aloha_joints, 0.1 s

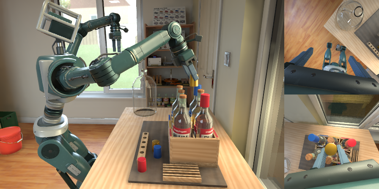R joints 117 70 -91 77 -94 88 15, 529 -512 362, 47 -7 -88, -15 -99 0, 34. L joints 154 29 -121 88 -38 99 -132, 388 151 460, 0 0 -100, 0 -100 0, 110. Torso joints 382. Base. Camera 30 -1167 509, 36 89 -26, 92 -38 -3
[2.680, 0.501, -2.111, 1.542, -0.658, 1.733, -2.296, 1.00, 2.049, 1.223, -1.597, 1.347, -1.639, 1.540, 0.259, 0.30, 0.382, 0.000, 0.000, 0.000]

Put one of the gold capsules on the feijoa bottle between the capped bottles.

[2.680, 0.501, -2.111, 1.542, -0.658, 1.733, -2.296, 1.00, 2.026, 1.178, -1.598, 1.277, -1.640, 1.516, 0.237, 0.28, 0.382, 0.000, 0.000, 0.000]
